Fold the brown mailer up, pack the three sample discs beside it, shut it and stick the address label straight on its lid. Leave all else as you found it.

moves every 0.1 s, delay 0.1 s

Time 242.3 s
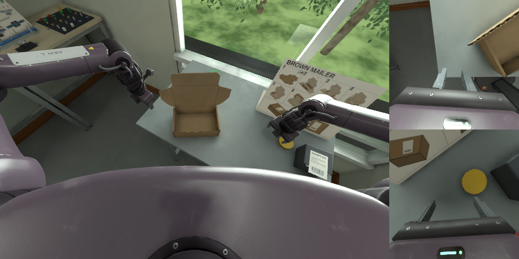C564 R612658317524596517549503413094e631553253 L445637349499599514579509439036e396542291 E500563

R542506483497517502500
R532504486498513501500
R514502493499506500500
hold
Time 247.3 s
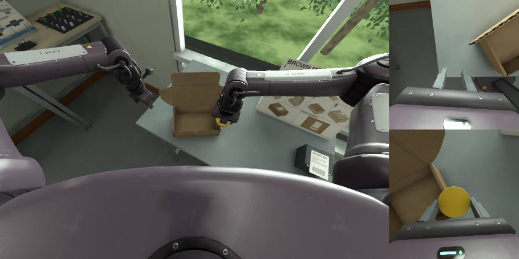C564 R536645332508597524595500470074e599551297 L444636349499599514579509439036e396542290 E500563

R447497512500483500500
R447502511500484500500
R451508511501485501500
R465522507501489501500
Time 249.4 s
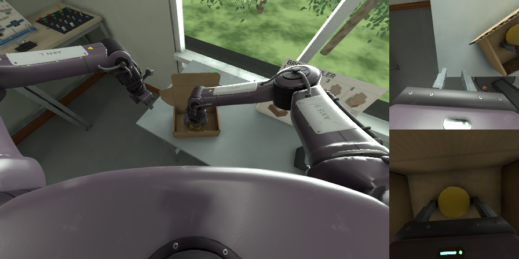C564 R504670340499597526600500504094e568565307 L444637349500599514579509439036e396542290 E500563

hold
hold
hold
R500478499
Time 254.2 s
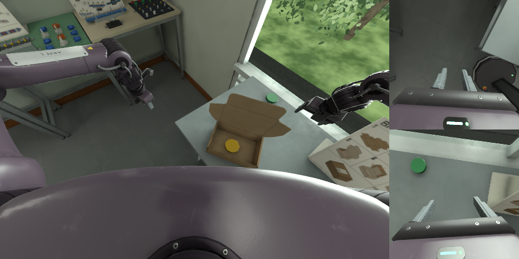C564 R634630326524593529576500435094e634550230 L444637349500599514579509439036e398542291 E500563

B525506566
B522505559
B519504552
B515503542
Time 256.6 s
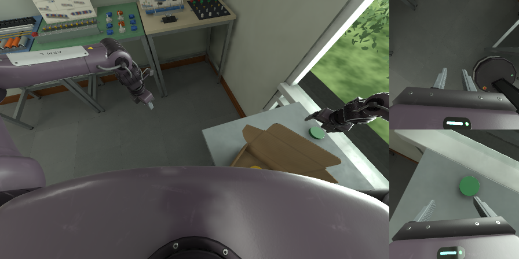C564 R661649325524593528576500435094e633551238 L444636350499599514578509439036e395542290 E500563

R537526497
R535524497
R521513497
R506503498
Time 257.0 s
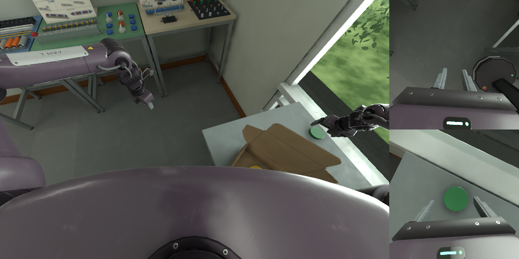C564 R676660324524593528576500435094e632553246 L444636349499599514579509439036e395542290 E500563

hold
hold
hold
hold
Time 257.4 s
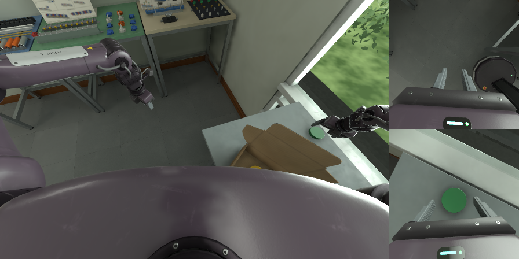C564 R677660324524593529576500435094e632554247 L444636349499599514579509439036e395542290 E500563

R498499500
hold
R497498499
hold
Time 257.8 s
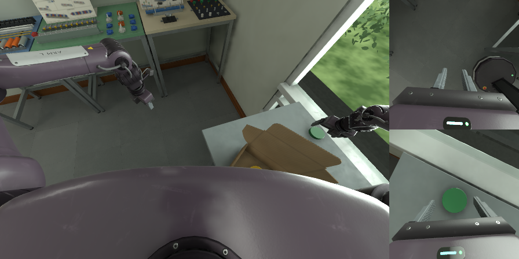C564 R677660324524593529576500435094e632554247 L444636349499599514579509439036e395542290 E500563

hold
hold
R499515499
R499528499
R499524499e495507520
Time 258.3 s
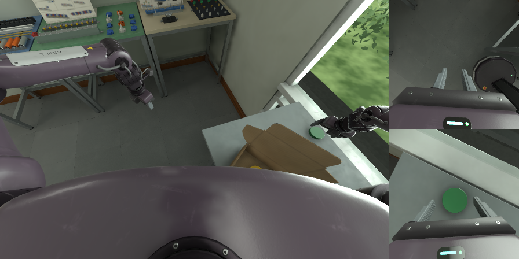C564 R676663324524593529576500435094e632555249 L444636350499599514579509439036e395542290 E500563

R499513499
hold
hold
hold
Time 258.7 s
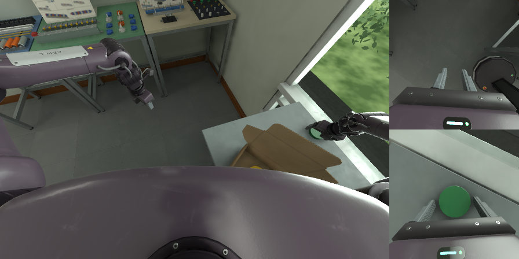C564 R676670324524593529576500435094e630556253 L444636349499599514578509439036e395542290 E500563

R499499499500500500460
R499499499500500500460
R499499499500500500460
R499499499500500500460
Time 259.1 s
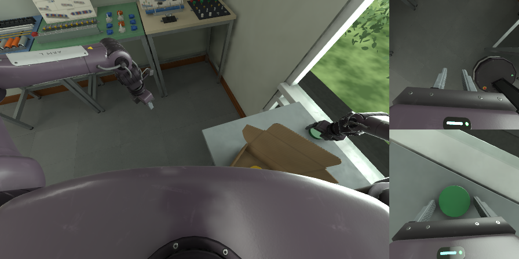C564 R676670324524593529576500435092e631556253 L444636350499599514579509439036e395542290 E500563

R499499499500500500460
R499498499500500500490
R499498499500500500490
R499499499500500499490
hold
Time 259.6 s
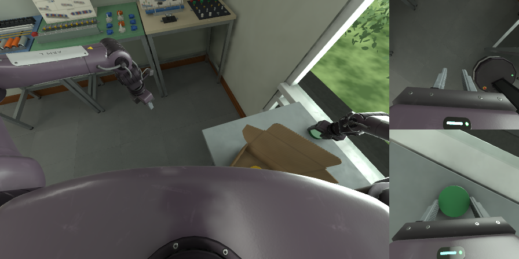C564 R676670324524593528576500435074e630556254 L444636349499599514579509439036e395542290 E500563

R499499499500500500500
hold
hold
hold
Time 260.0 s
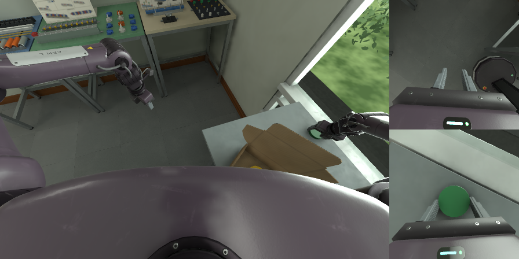C564 R676670324524593529576500435074e631556254 L444636349499599514579509439036e395542290 E500563

R493481500
R485464502
R472463505
R459471507
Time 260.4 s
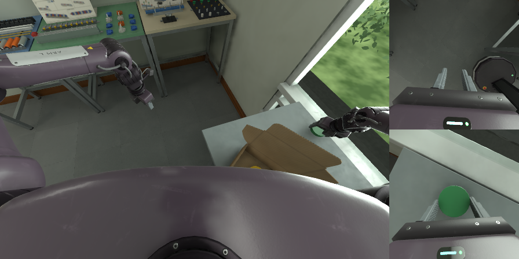C564 R672661325524593529576500435074e632554248 L444636349499599514578509439036e395542290 E500563

R453475509
R453477509
R453477509
R453476509
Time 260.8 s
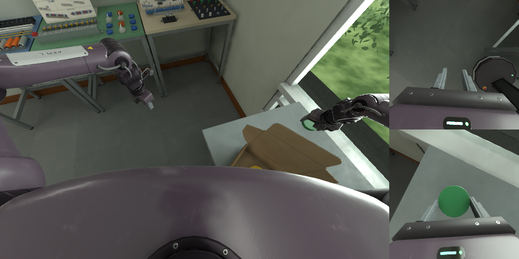C564 R652651329525593529576500435074e633551242 L444636350499599514579509439036e395542290 E500563

R453476509
R456478508
R472486505
hold
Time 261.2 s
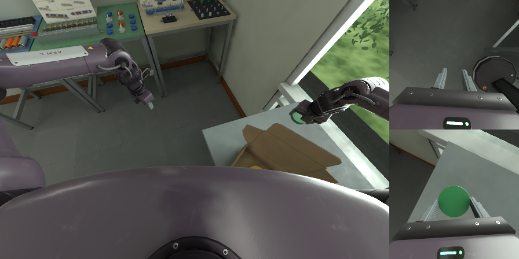C564 R633641333524593529576500435074e633551244 L444636349499599514579509439036e396542290 E500563

hold
hold
hold
hold
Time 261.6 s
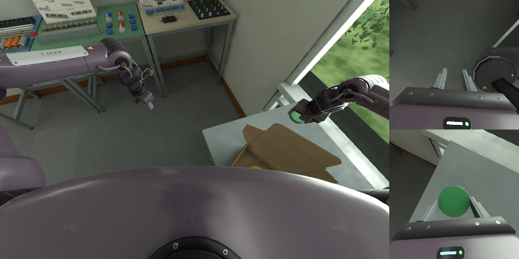C564 R633641333524593528576500435074e633550245 L444636349499599514578509439036e395542290 E500563

R498496499e499497504 L499498499
R498490499e499489504 L499491499e502491502
R499482499e499481504 L499482499e502483502
R499476499e499477503 L499477499e502478502
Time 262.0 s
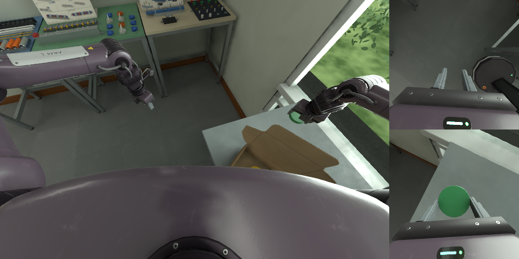C564 R633641333524593528576500435074e633552245 L444637349499599514578509439036e395544290 E500563

R499475498e499476503 L499476498e502477502
R499479498e499479504 L499479498e502480502
R499485499e499486504 L499487499e502487502
hold
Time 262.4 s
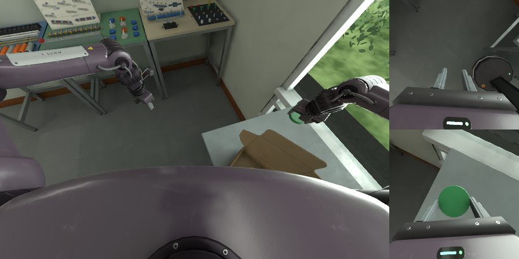C564 R633641333524593529576500435074e633551245 L444637349499599514579509439036e395543290 E500563

L499499499
hold
hold
hold
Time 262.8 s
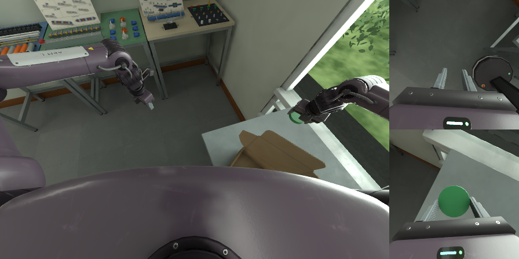C564 R633641333524593528576500435074e633550245 L444637349499599514578509439036e395543290 E500563

R499498499 B499500499
B495500492
B489499480
B482498467
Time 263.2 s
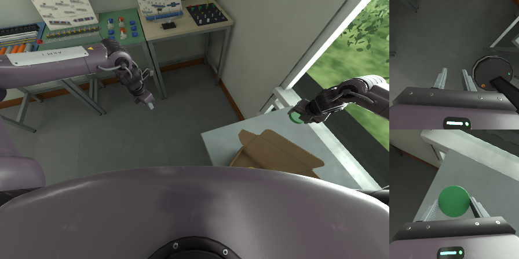C564 R633641333524593528576500435074e633550246 L444637349500599514579509439036e395542289 E500563

B476498457
B470499447
B466499439
B462498432
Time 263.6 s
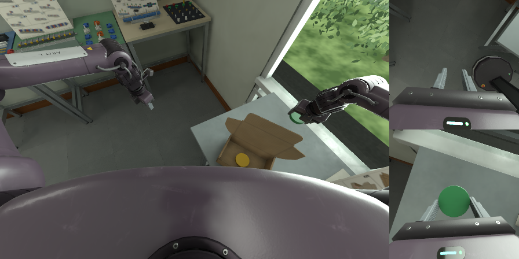C564 R633641333524593528576500435074e632550249 L444636349499599514579509439036e393542288 E500563

B459498427
B458499424
B458499424
B459499427
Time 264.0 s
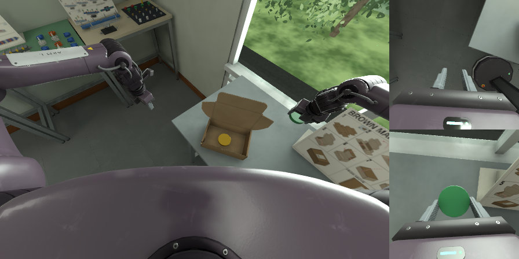C564 R632641333524593528576500435074e631550251 L444637349499599514578509439036e392542289 E500563

B461499431
B465499436
B469498443
B474498452
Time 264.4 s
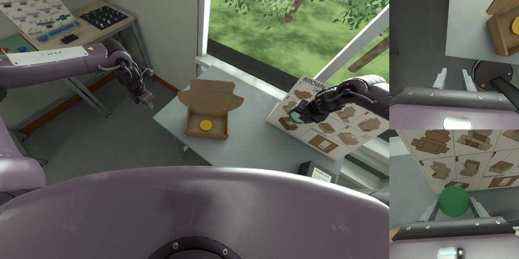C564 R632641334524593529576500435074e631550251 L444636350499599514579509439036e393543290 E500563

B480499464
B487499476
B493499487
hold
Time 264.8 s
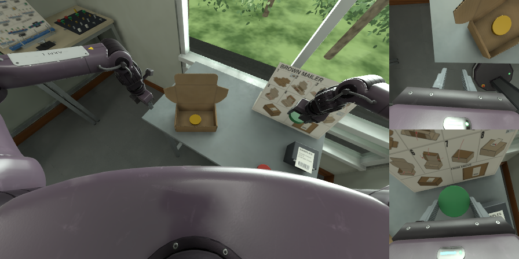C564 R632641334524593529576500435074e632550248 L444637350499599514579509439036e395543291 E500563

hold
hold
hold
hold
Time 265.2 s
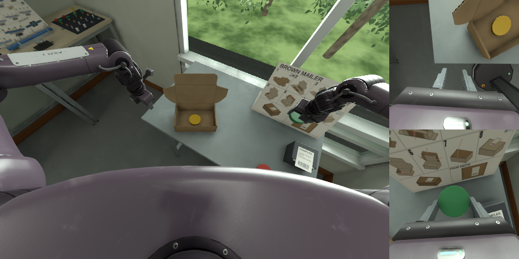C564 R633641333524593528576500435074e633550245 L444637349499599514578509439036e396543290 E500563

hold
hold
hold
R477502503500497500500
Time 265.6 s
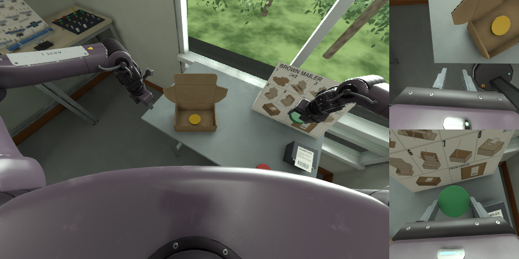C564 R633641333524593529576500435074e633550245 L444637349499599514579509439036e395542290 E500563

R456504506500493500500
R447504507500492499500
R447505507500492500500
R448506507500492500500
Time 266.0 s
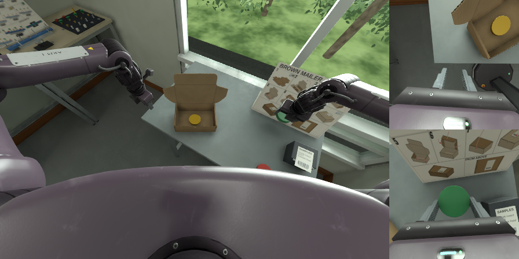C564 R615643336522593531582500443074e631550252 L444637349499599514579509439036e395542290 E500563

R449505507500492500500e490500533
R449505507500492500500e486500535
R449505507501492501500e484500534
R449505507500492501500e481504535 Le501500502
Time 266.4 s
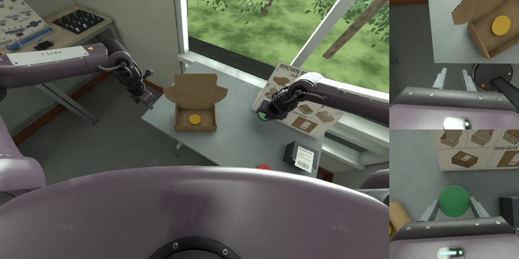C564 R592646340518593533588500453074e627551265 L444636349499599514578509439036e395542290 E500563

R449504508500492500500e479505535
R448506506500492500500e475504536
R449507506501492500500e473505534
R450505507500492500500e471507532
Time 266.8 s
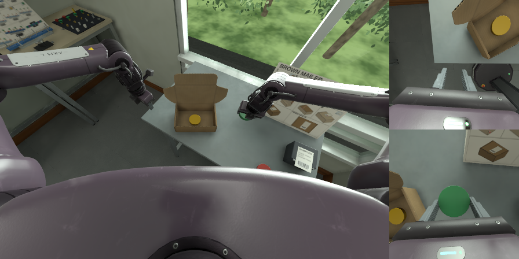C564 R570650344513593535593500464074e618553280 L444637349499599514578509439036e396542290 E500563

R450504507500492500500e469508530
R449505507500492500500e466508529
R449505507500492500500e464507527
R449505507501492500500e463507524
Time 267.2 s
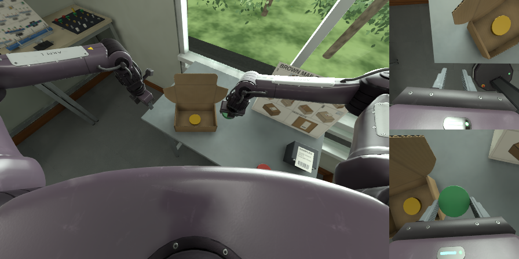C564 R548652347509593536597500476074e605555293 L444637349499599514579509439036e396542290 E500563

R450505506501492500500
R450505506500492501500
R450505507500492501500
R451507507500492500500
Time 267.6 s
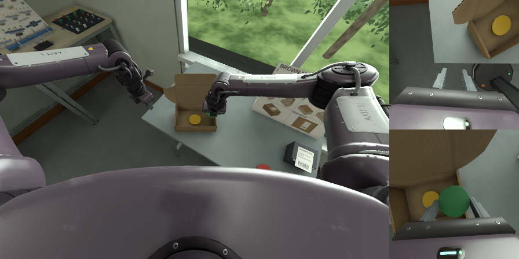C564 R525655351504593537599500488074e589559302 L444637349500599514579509439036e396542290 E500563

R453510506501492500500
R462521505501494500500
R474533503500496500500
R488540501
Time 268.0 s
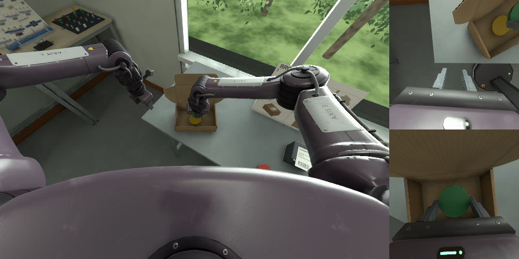C564 R507663354501593537600499498074e571564306 L444637349500599514579509439036e396542290 E500563

R499541499501499501500
R503529498e491514497
R503515499501500500520
R502505500
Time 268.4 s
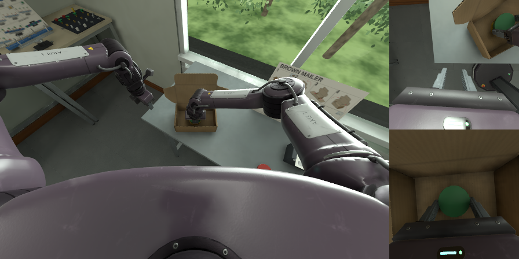C564 R504678354500593538600500500074e564573305 L445637349500599514578509439036e396542290 E500563

hold
hold
hold
hold
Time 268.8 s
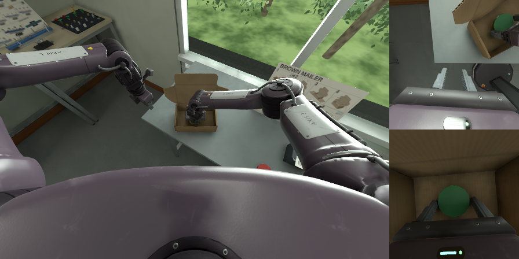C564 R505679355501593538600500500092e564573305 L444637349500599514579509439036e396542290 E500563

hold
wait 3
R502499498
R503499498
hold
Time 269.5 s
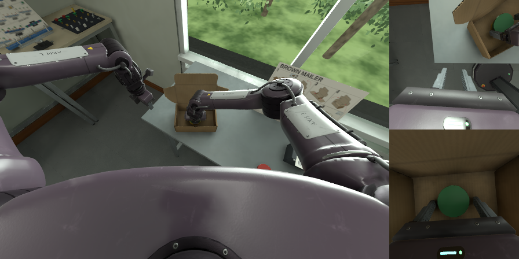C564 R505679354501593538600499500094e564573305 L444637349500599514579509439036e396542290 E500563

hold
hold
R500477499
R502456498
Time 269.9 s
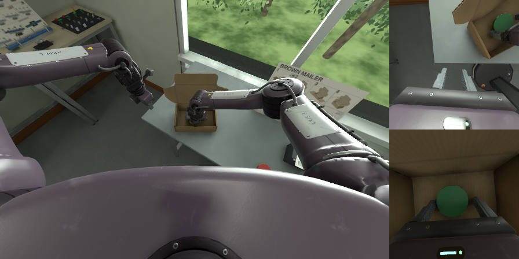C564 R505678354501593538600499500094e564573305 L444637349500599514579509439036e396542290 E500563

R510453492499500501500
R519462483
R529479474499500500500
R537495468498500499500
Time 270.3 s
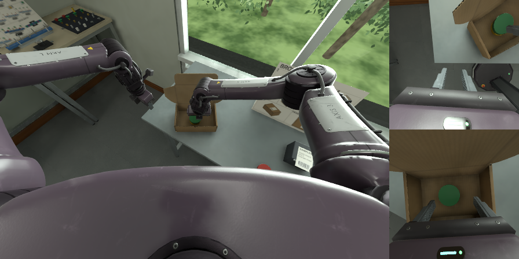C564 R510660350500593537600500500094e574564306 L445637349500599514579509439036e396542290 E500563

R541504465
R541506465498500500500e537497485
R540507464e538495483
R539506465499500500500
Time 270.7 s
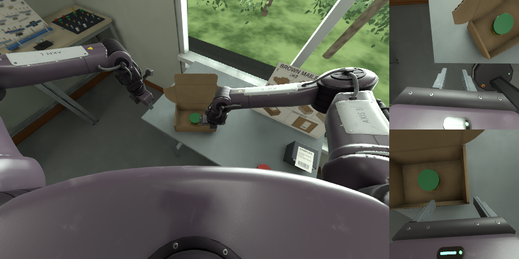C564 R527661335500594535600500500094e591562301 L444637349500599514579509439036e396542290 E500563

R539506465498500500500
R540507465
R540507465498500500500
R539506465
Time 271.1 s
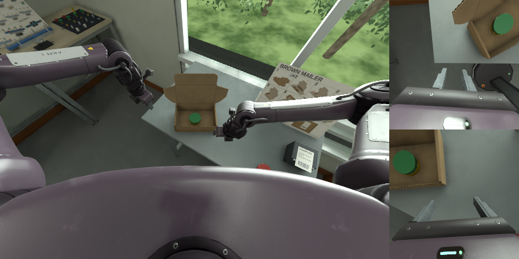C564 R545665319500594533600500500094e608560290 L444637349500599514579509439036e396542290 E500563

R538506465498500500500
R539507465e534498452
R539506466499500500500e532501442
R539506465499500500500e527497440
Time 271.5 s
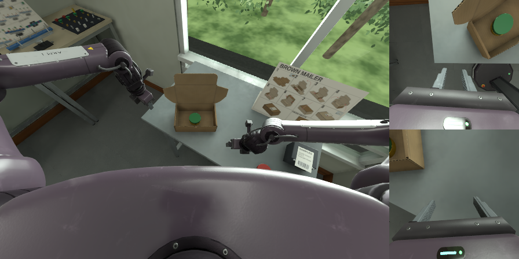C564 R562667304500595530600500500094e623559271 L444637349500599514579509439036e396542290 E500563

R539506465498500500500e520493441
R539506466
R539506466499500500500
R538506466499500500500
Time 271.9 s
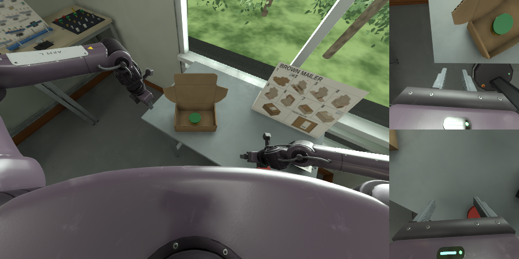C564 R579670290500596528600500499094e633556244 L444636350499599514579509439036e396542290 E500563

R538506465499500500500e501482462
R536506467499500500500
R522503480
R507501494
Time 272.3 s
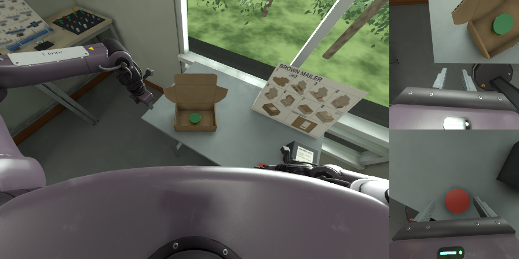C564 R595673276500597526600500499094e633548226 L444637350499599514579509439036e396542291 E500563

R500500499
hold
hold
hold
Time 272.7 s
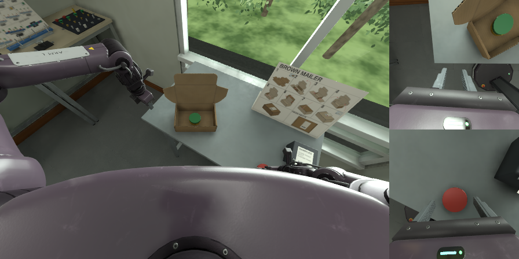C564 R595673275500596526600500500094e633547224 L444637350499599514578509439036e396542291 E500563

R498499498
R498500498
R498500499
hold
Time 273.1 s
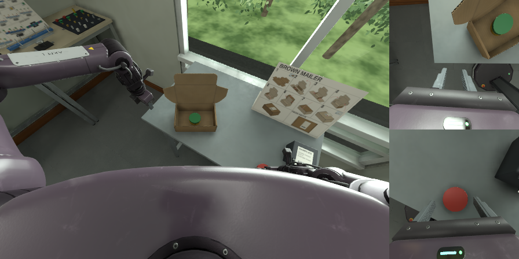C564 R595673275500596526600500499094e633547224 L444637350499599514579509439036e396542291 E500563

hold
hold
R501515498
R502529498
R501524499499500500500
